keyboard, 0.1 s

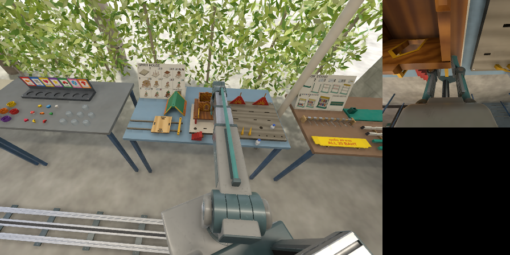R 168 797 759, 0 100 -1, 100 0 -7, 22. Base. Camera 909, 0 79 61, 100 0 0

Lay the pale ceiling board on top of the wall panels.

> a2 r13 z22
